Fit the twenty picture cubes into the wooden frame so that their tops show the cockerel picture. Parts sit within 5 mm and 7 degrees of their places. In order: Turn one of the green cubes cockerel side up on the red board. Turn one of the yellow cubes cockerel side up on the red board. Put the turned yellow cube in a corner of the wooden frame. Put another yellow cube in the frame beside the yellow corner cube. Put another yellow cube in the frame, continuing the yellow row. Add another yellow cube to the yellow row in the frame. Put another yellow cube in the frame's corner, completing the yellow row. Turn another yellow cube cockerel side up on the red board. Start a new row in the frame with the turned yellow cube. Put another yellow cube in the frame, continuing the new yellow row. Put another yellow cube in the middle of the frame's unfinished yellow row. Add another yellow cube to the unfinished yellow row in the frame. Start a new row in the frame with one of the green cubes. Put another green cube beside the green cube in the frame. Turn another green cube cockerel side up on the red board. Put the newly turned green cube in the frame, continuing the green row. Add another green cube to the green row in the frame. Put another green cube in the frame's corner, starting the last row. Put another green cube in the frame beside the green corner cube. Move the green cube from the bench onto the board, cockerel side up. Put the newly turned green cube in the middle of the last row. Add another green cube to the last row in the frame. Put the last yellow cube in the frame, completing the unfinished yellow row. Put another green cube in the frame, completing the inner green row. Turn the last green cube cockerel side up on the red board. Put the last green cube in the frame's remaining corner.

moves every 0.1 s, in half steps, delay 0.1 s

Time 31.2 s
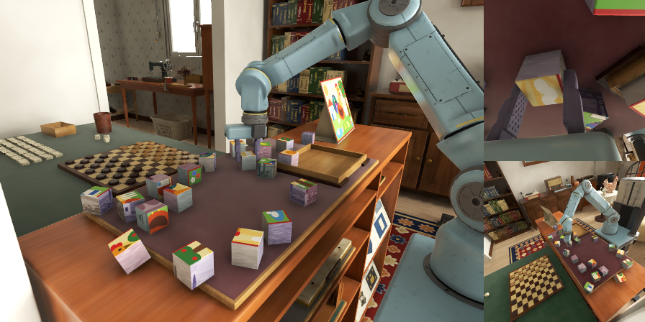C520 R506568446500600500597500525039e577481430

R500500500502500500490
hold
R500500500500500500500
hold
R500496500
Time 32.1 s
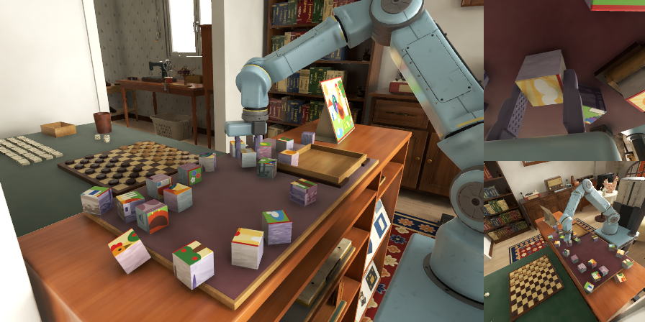C520 R506566446500600500597500525039e578480429

R506450501500526500500
R510464503500546500500
R514478504500568500500e509484481
R518488505498580498500
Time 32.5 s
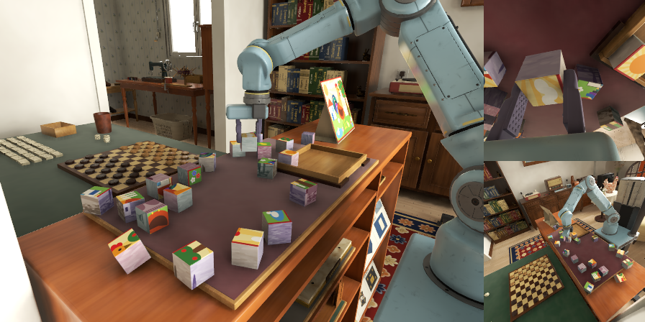C520 R507555446499600500600501506039e580475424

R521492505498584498500
R519494505500588500500
R519494505502588500500
R519494507500588498500
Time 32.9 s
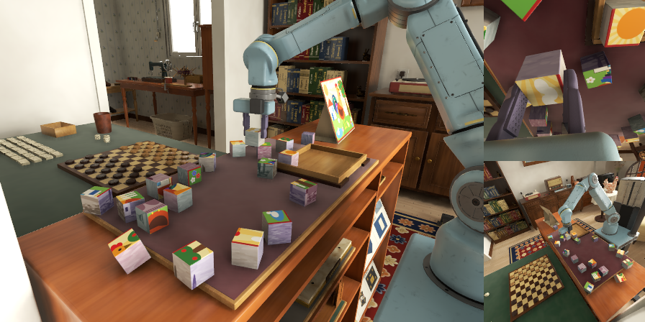C520 R511553447500600500584500445039e581472419

R519494507500588500500
R519494507500588500500
R521494507500588500500
R519494505500588498500
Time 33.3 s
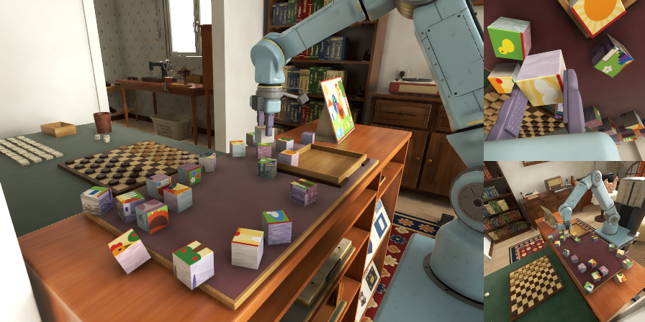C520 R515551449500600500531500405039e582469413

R519496505500586498500
R519496505500588500500
R521498507500588500500e504492488
R519500507498588500500
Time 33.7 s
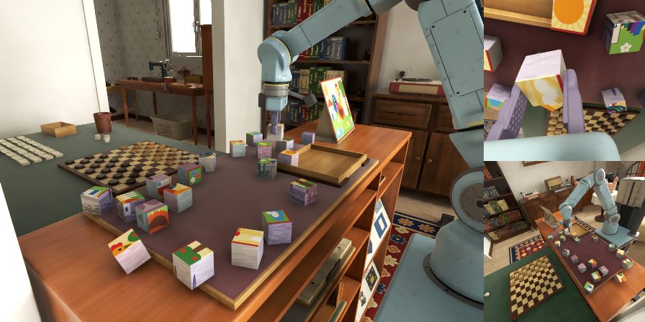C520 R520550450500600500465500406039e582466408

R519502507498590500500
R519500505500588498500
R519498505500586498500
R519498507500588500500
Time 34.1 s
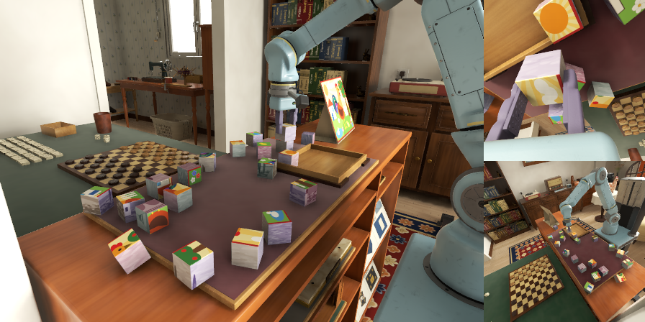C520 R524550452500600500414500449039e582465405

R519500507500588500500
R519502507498588500500
R519502507498584500500
R518504505500576500500
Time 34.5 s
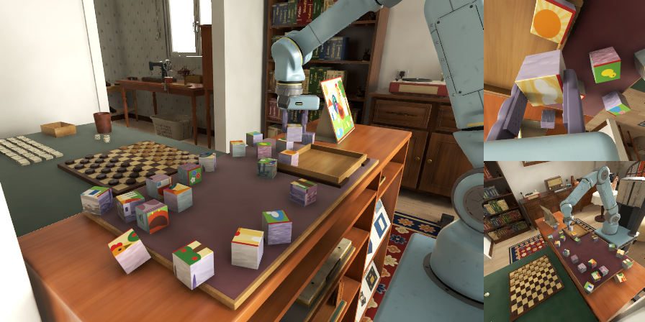C520 R528550453500600500401500513039e582463402

R514508504500562500500
R510512503500542500500
R506514503500524500500
R502508500500510500500
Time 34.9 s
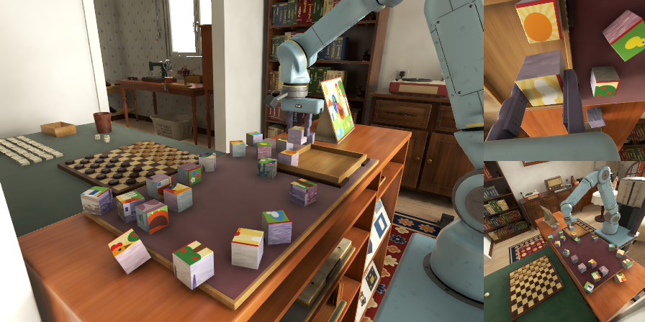C520 R532552454500600500418500557039e581463401

R500504500
hold
hold
R500504500
R500512498
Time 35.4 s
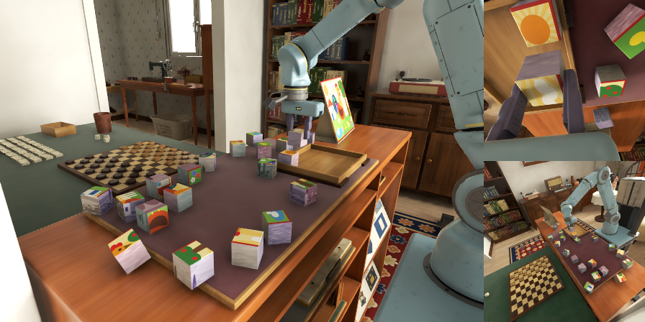C520 R532553454500600500421500561039e580463401

R500524498
R500534498
R498542500e493512521
R498542502
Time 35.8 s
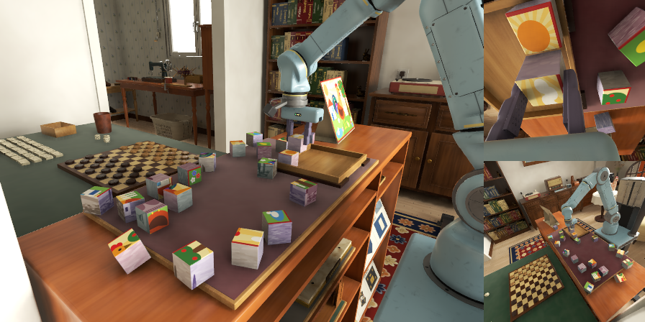C520 R532558454500600500421500561039e579464402

R496532501
R494520499
R494512497
R496504497500502500510
